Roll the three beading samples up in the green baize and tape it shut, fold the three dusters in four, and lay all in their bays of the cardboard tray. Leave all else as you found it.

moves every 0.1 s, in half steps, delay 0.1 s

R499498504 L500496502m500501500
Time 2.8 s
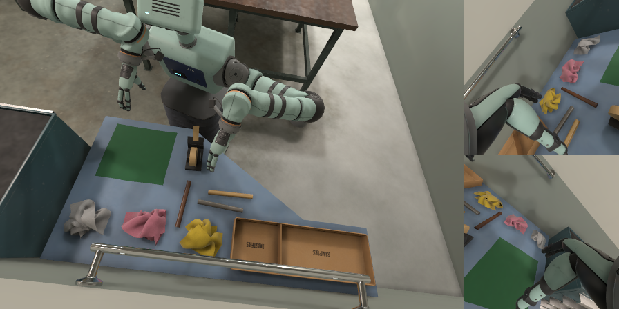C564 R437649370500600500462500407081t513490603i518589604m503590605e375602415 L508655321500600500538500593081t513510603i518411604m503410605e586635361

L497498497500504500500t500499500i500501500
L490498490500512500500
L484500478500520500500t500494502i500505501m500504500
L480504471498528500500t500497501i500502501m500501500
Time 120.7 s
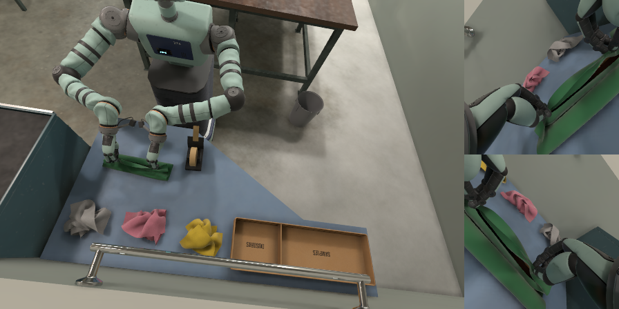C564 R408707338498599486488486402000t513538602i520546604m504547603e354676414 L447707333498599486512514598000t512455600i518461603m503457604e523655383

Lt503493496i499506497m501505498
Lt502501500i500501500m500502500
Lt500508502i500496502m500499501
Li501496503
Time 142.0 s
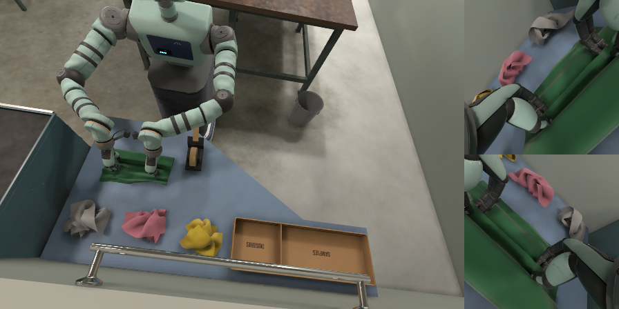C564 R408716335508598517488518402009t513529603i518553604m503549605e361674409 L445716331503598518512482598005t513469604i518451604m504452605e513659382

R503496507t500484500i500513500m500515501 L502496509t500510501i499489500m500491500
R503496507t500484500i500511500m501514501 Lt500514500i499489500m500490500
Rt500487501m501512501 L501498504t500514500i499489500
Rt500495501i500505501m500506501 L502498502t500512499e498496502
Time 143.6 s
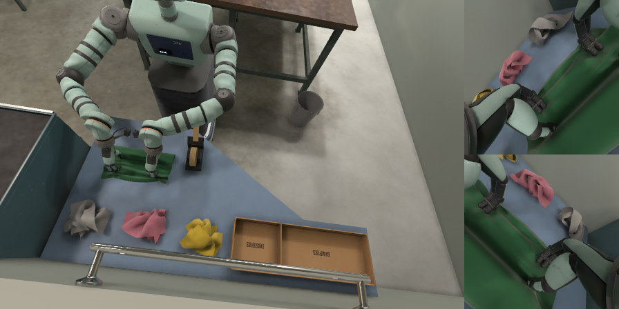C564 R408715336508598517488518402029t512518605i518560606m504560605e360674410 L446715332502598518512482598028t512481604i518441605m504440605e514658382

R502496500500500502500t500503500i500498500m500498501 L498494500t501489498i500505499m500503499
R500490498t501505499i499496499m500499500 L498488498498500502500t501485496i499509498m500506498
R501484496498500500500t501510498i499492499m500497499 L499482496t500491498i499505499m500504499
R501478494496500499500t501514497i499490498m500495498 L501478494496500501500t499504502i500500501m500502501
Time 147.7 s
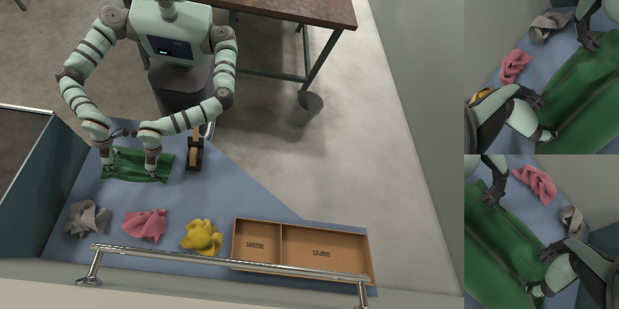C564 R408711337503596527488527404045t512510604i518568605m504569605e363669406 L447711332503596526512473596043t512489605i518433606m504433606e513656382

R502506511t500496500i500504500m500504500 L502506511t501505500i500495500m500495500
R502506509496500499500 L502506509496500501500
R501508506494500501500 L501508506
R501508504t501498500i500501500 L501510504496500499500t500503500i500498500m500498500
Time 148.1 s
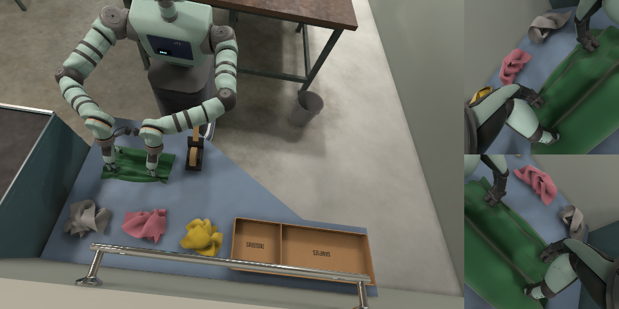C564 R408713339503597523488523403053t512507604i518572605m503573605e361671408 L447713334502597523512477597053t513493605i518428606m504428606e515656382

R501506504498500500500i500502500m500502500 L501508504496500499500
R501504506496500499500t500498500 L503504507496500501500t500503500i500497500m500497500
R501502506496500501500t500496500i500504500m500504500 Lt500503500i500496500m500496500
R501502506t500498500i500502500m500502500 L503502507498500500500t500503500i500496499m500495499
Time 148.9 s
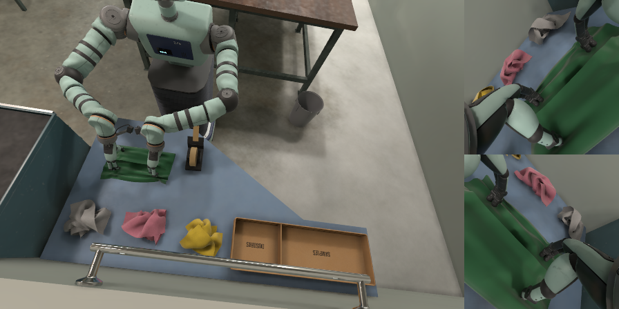C564 R408714340502598517488518402064t513501604i518578605m504578605e359673410 L447714336502598518512482598067t513500605i518420605m503421605e517657382

R500500508498500502500t500495500i500508499m500509500 L503502507498500502500t500504500i500495500m500492500
R500500508t500499500i500503500m500506500 L503500507t500502500i500500501
R501502506500500500500t500496500i500502500m500508500 L503500507500500500500t500502500i500500501m500493500
R501502504500500500500i500499501m500507500 Li500501501m500494500
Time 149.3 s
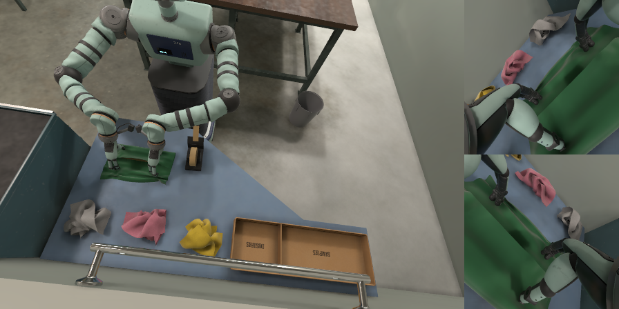C564 R409714342501599516488516402075t513497604i517585605m504583605e358674411 L447714337502599516512484598076t513504605i518415605m503415605e518657382

Rt500498500 Lt500501500
Lm500497500
Li500501500m500498501
Rm499503500 Lm500499501
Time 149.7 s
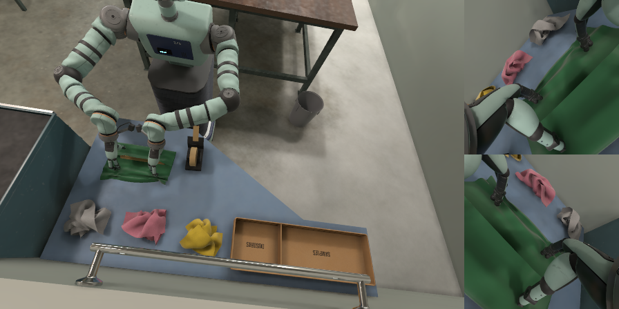C564 R409714342501599515488515402078t512494605i517584606m504586605e358674411 L447714337502599515512485598079t513505604i518415606m503413605e518657382

Rm499502500
R500500500i500501500 Li500499500m500499500
R500500500506500499500 L500500500506498499500
R500496498513500497500m500501501 L500498498513498499500
R499494496519500496500i500499500m500499501 L500494498519500498500i500501500m500502500
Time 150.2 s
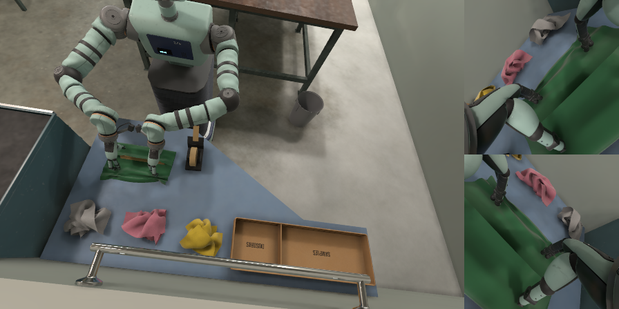C564 R409714342502598517488517402079t512494605i517585606m503587605e358673411 L447714337502598517511482598079t513506604i518415606m504413605e518657382

R499492496523500497500t500501500i500501500 L501494496523502497500t500499500i500499500m500501500
R501496496521500499500t500503500i500497500m500496500 L501496496521500499500t500497500i500503499m500505500
R501500496515500499500t500503501i500499500m500499500 L501498496515500499500t500496501i500501501m500502501
R499502496513500499500t501500500i500501500m500499500 L499500496513500499500t500499500i500499500m500502501
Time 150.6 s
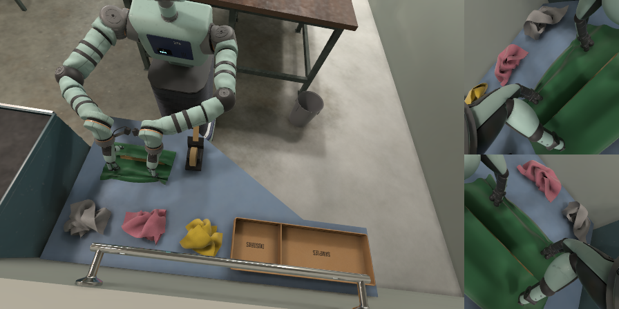C564 R409712340503595531489531406075t513496605i517583606m503584605e362670407 L447713336504595531511469594074t513504605i518417606m504416605e514656382

R501502496511500498500t500504500i500497500m500495501 L499502496511500498500t500496500i500504500m500506501
R499504496511500498500t500503499m500494500 L499504494511500498500t500497499i500503499m500505500
R499504494511500498500t500504499 L499504494511500498500t500497500m500505500
R499504494512500501500t500503500i500493500m500495500 L501506494511500498500t500496500i500504500m500505500
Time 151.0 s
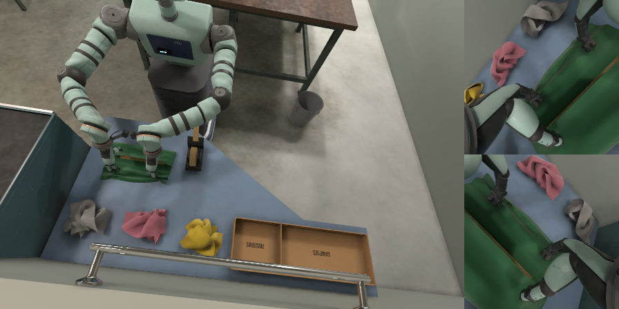C564 R408712339505593537489538408067t513500605i517581606m503579605e365669405 L447712334505593537511462592066t513499605i518420605m504421605e510657382

R501506496512500501500t500505500i500496499m500495500 L501506496511500498500t500495500i500506500m500505500
R499506496511500498500t500506500m500495500 L501506496513500499500i500506500m500505500
R499504496511500498500i501496500m500495500 L501506496513500499500t500496500i500505500m500505500
R499504496512500501500t500505500i501494500m500495500 L501504496511500498500t500496500i500505500m500505500
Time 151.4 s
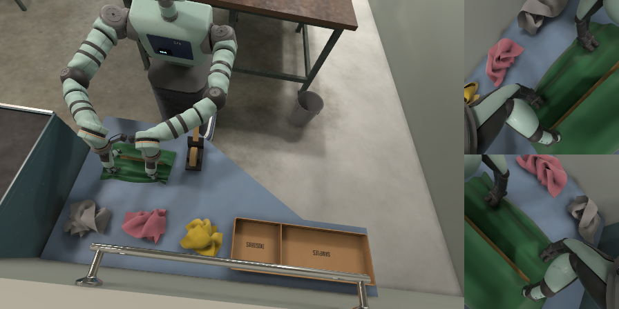C564 R408712337505590544489544411055t513505604i517573605m503573605e369668403 L447713333505590544511456589054t513495605i518428605m504428605e505657382

R501504496512500501500t500505500i500494500m500495500 L500502498511500498500t500496500i500504500m500505500
R501502496511500498500t500505500i500495500m500495500 L500502498511500498500t500496500i500504500m500505500
R500500498509500498500t500505500i500497500m500496500 L501502496509500498500t500496500i500503500m500504500
R500500500t500504500i500497500m500496500 Lt500496500i500503501m500503500
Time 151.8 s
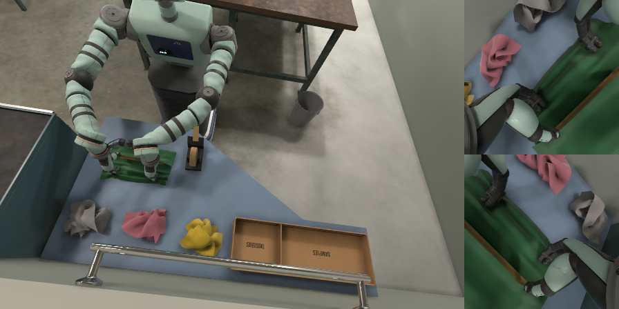C564 R408713336506586551490551415042t513511604i518565605m503566605e374667401 L446713331506586550510449586043t513490605i518435605m504435605e499658383

R500500500498500502500t500504500i500497500m500497500 L502500502496500501500t500496500i500502501m500503500
R502502502485500503500t500504500m500498500 L502502502485500503500t500496500i500502500
R501502504475500503500 L503502505477500503500t500495500i500501500m500502500
R501502506470500504500t500499500i500502501 L504502509470500504500t500495500m500502500
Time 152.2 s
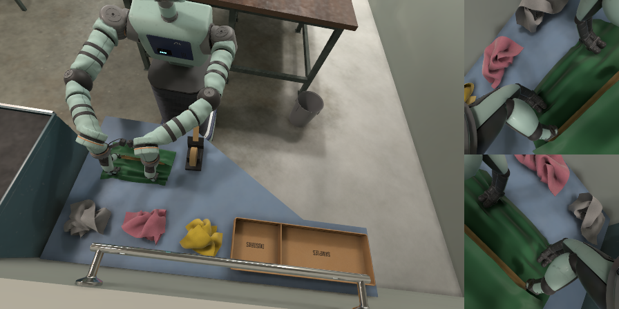C564 R408714335505589544489545411033t513516604i517561605m504562605e373667402 L446714330505589544510455589034t513486605i517440605m504439605e500658383

R501504506470500504500t499500500i500502501 L502504509470500504500i500502500m500501500e546496496
R501504506470500504500t500505499i500499500m500499500 L503504507470500504500t500499500i500499500m500500501
R501506506470500504500t500503500i500500501 L501504504470500504500i500499500m500499500
R501504506477500501500t500504500i500498500 L501504506479500503500
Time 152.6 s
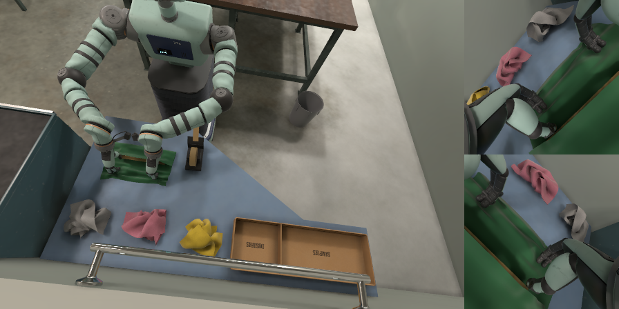C564 R408715335502597522488523403030t513518604i517559605m504561605e364671406 L447715331503598522511478597029t513482605i517442605m504440605e511657382

R501502506485500501500t500506499i500496500m500498500 L502504509487500503500i500498501
R500502508492500500500t500505499i500498499m500499500 L502502509494500501500t500502500i500496501m500497501
R500502508t500501500i500501500 L502502509498500500500t500501500i500497501m500499501
R502500509498500500500t500491501i500509501m500506501 L503502507498500500500t500505500i501494500m500495500
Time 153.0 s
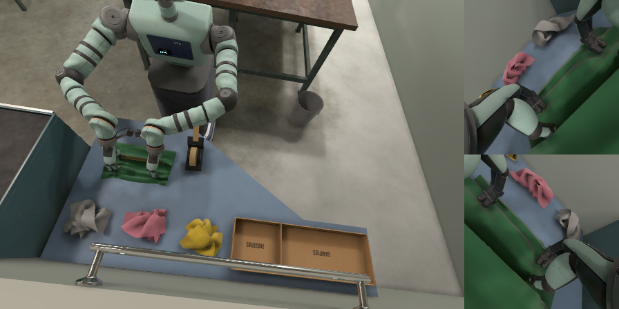C564 R408715336501599512488512401022t513523603i517556604m504559604e360674410 L447715332501599512512488599032t513483605i517439605m504438605e516657382

R502500509498500502500t500495501i500504501m500502501 L502502509498500500500t500501500i501497500m500499500
R502500509t500491501i501510501m500507501 L502502509t500505500i501492500m500494500
R500502508498500500500t500499500i501505500m500503500 L502502509500500500500t500501500i500496500m499498500
R500502508t500494500i501510500m500507500 L502502509498500500500t500506500i500491500m499492500
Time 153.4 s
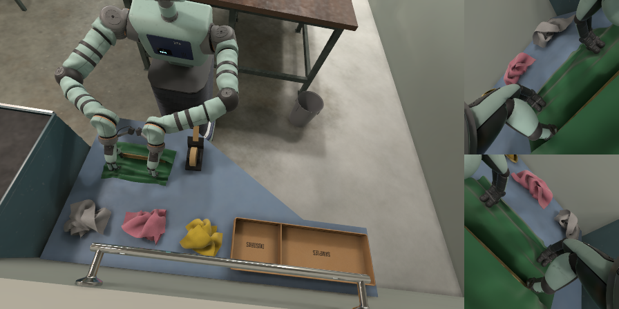C564 R408715338501600510488510401035t513515605i518563605m503564605e359674410 L447715333501600510512490599039t513486605i518434605m504434605e517656382

R501502506498500500500t500499500i500506500m500505500 L501502506498500500500t500501500i500496500m500496500
R501502506t500494500i500510500m500508500 L503502507t500507500i500492500m500491500
R500502508500500502500t500498500i500506500m500505501 L503502507500500500500t500502500i500496500m500496500
R500502508498500502500t500493500i500511499m500509500 L503502507498500500500t500508500i500491499m500491500
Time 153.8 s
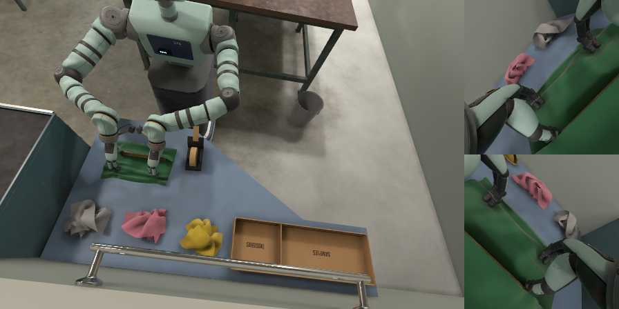C564 R408715339501600507488507401046t513512605i518570605m503570605e357675411 L447715335501600507512493599050t513490605i518427605m503428605e518656382

R501502506t500497500i500506500m500505501 L503502507498500500500t500503500i500495499m500495500
R501502506t500492500i500509499m500509500 L503502507t500509500i500491499m500490500
R501502504500502500500t500491500i500505500m500512500 L501502504500500500500t500508500i500496500m500490500
Rt500493500i500501501 Li500500501
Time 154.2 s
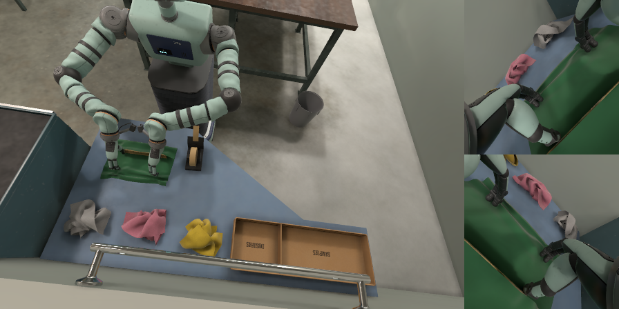C564 R408715340500600506488506401059t512506605i518580605m504576605e356675412 L447716336500600505512495599064t513497605i518419605m503422605e519657382

R500502502i500497501m500509500 Lt500502500i500504501
hold
Rm500503500 Lt500499500m500498500
Lm500499501
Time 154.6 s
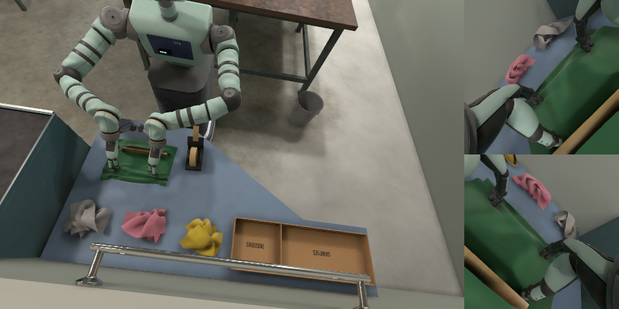C564 R409715341500600505487505401067t512501605i518579605m504583605e356675412 L447716336500600505512495599069t513500605i518421605m503417604e520657382

Rm500501501 Li500502500m500500501
Rm500500501 Lm501501501
R500500500t500501500i500498500m500499501 L502500500i500502500m500501501
R498496498i500499500 L500496498
R497490495500498500500t500505500i500497500m500497500 L497490495500498498500t500495500i500504500m500503500
R496484491t500502500m500496500 L496484491t500497500i500502500m500504500
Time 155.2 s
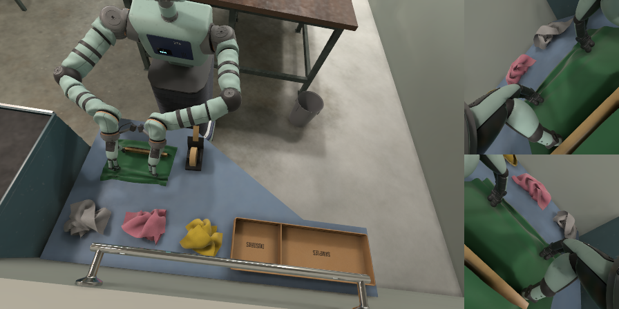C564 R408715340500600505487505401065t512501605i518578605m504582605e356675412 L447715336500600505512495599066t513500605i518423605m503419605e520656382

R496480489498500500500t500503500i500496500m500495500 L494480488498500500500t500497500i500503500m500505500
R497482487496500499500t500502500i500497500m500495500 L495482487t500497500i500502500m500505500
R497486485t500503500i500496500m500495500 L495486485498500502500i500504500m500505500
R498490483498500502500t500503500i500496500m500495500 L495490485t500497500i500504500m500505500
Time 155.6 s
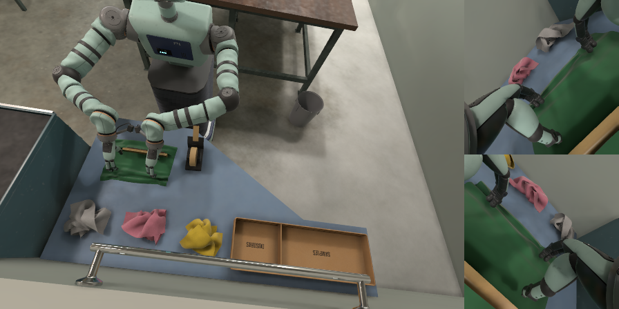C564 R407712337501600504488504401058t513505605i518574605m504577605e356674412 L446712333501600504512496599058t513496605i518426605m503424605e517655382

R496492481t500503500i500495500m500495500 L495490485496500501500t500497500i500505500m500505500
R498492483498500502500t500503500m500495500 L495492485m500505500
R497492485t500503500i500495500m500495500 L495494487t500497500i500504500m500505500
R498494483496500499500t500503500m500495500 L497494487498500500500t500497500i500503500m500505500
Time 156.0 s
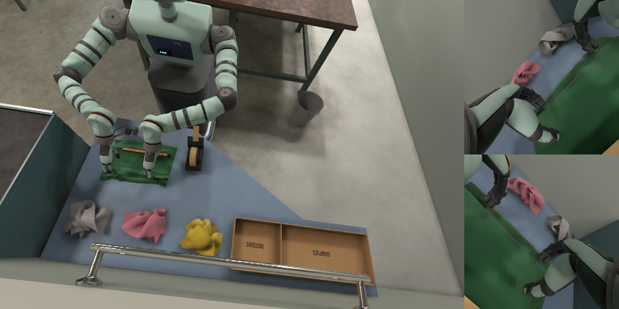C564 R407711333500600502488502401049t513508605i518569605m504570605e358673410 L444711328500600502512498599049t513493605i518432605m504430605e515655382

R498496483t500504500i500495500m500495500 L497496487t500497500i500505500m500505500
R499502485t500504500m500495500 L499502487498500502500t500496500m500504500
R499506487t500504500i500497500m500496500 L501506488i500504500m500504500
R500506490t500504500 L500506492t500496500i500502500
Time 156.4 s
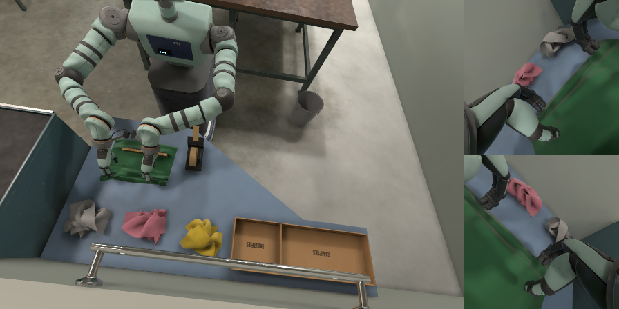C564 R406711329500600501488501401039t513512605i518563605m504564605e360673409 L443711325500600501512499599040t513489605i518436605m504436605e513656382

R499504494t500502500i500498500 L501504496t500495500
Rt500507499i500495499m500497499 L500500500t500497500i500502500m500501500
R502498502t500501500i500499500m500499500 Li501500500
Rt500501500i500501500 L502498502t500499500i500499500
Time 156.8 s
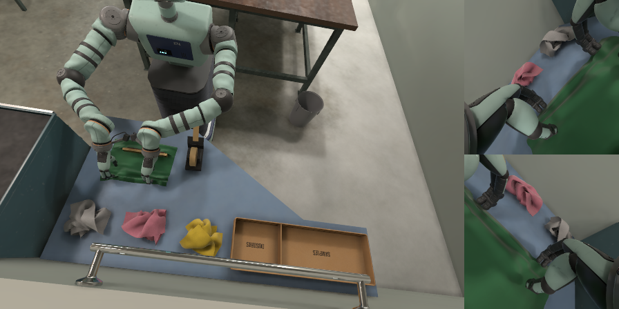C564 R405712327500600501488501401032t513516605i518560605m504561605e361673408 L443712323500600501512499599033t513484605i517439605m504438605e512657382

Rm500501500 Li500499500
hold
hold
R500500502 L500500502
R500502500 L500502500
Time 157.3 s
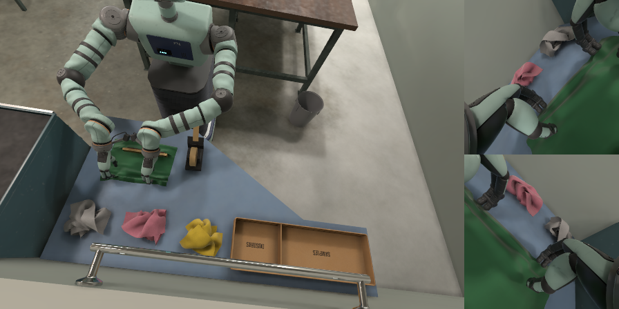C564 R406712327500600501488501401031t513517605i518561605m504561605e362673408 L443713323500600501512499599033t513484605i518438605m504439605e512657382

R502506498 L500506498
R502508498498500502500 L500508498
R500506498 L502506498
R500502500 L502502500498500500500
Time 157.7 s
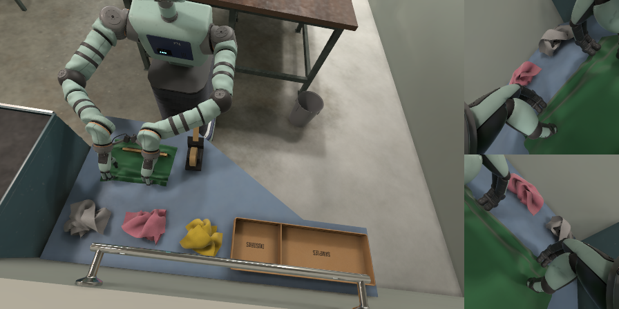C564 R406714326500600500488500401031t513517605i518561605m504561605e362674408 L443714322500600501512499599033t513484605i518438605m504439605e511658382

hold
hold
hold
R502498502 L502498502
L502500502
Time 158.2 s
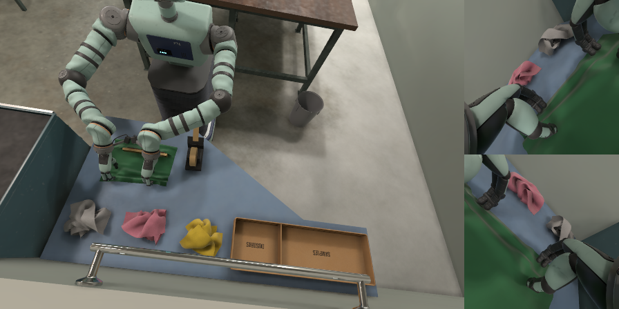C564 R405715326500600500488500401031t513517605i518561605m504561605e362675408 L443715322500600500512500599033t513484605i518438605m504439605e511659382

R502500502 L502502502
L502502502
L500502502
R500500502
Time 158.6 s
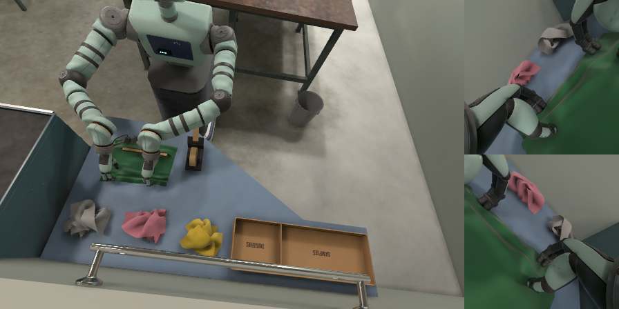C564 R406716326500600500488500401031t513517605i518561605m504561605e362675408 L443716322500600500512500599033t513484605i518438605m504439605e511659382

Rt500503500i500499500 L501502504t500496499i500502500m500501500
R501500504t501508499i500495499m500498500 Lt501491498i500505499m500503499
Rt501513497i500492498m500497499 L501502506t501486497i500508498m500504499
R501502506t501514496i500491498m500495499 L500502508t501487497i500508498m500504499
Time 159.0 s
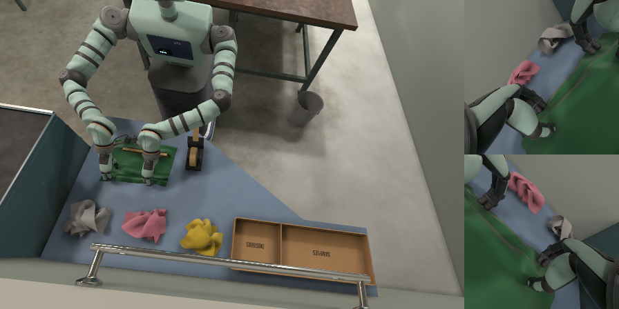C564 R406716326500600500488500401028t513519605i518560605m504561605e362675409 L443716322500600500512500599028t513481604i518440605m504440605e510659382

R501500506 L503500507t501490498i500506499m500503500
R501498506t500506499i500496500m500497500 L503500507i500504500m500503500
R502500509m500498500 L503500507t500496499i500503500m500503500
Rt500503500i500498500m500498500 L502500509t500497499i500504499m500503500
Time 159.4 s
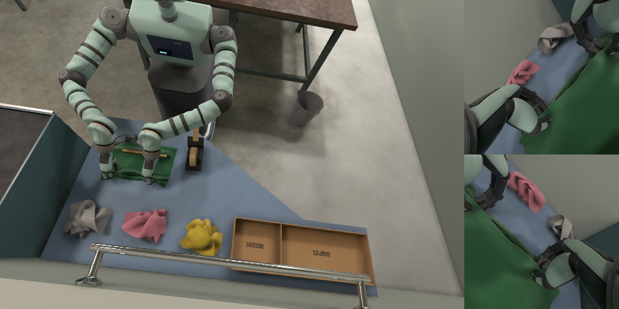C564 R406716327500600500488500401009t514532601i518551603m504556604e362675409 L443716323500600500512500599009t514468602i518448604m504445604e511659382

R501500506t500503499i500497499m500497500 Lt500497499
R501502506t500503499i500497499m500497500 L503502507i500503500m500502500
R501502506 Lt500498500
R502502509t500502500i500498500 L503502507t500498500i500502500m500502500
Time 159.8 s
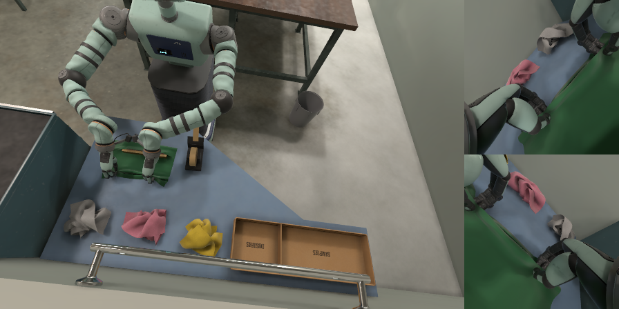C564 R406716328500600499488499401002t514536601i518549603m504553603e361676409 L443716324500600500512500599003t514465601i518451603m504448603e512659382

Rm500499501 L503502507t500497500i500503500
Rt500502500i500497500 L501502504m500502500
Rt500503499m500498500 Lt500496499i499504499m500502500
Rt500504499i500496499 Lm500502500
